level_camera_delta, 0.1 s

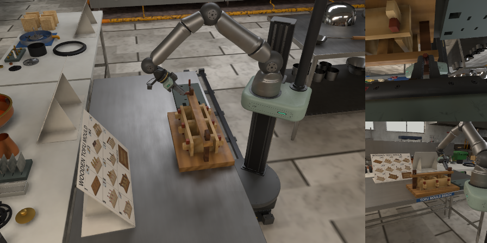R -8 798 1292, 68 72 12, -17 0 99, 10. Base. Camera 969, 0 61 79, 100 1 0

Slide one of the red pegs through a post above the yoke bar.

R504500501500500500490 B500500500
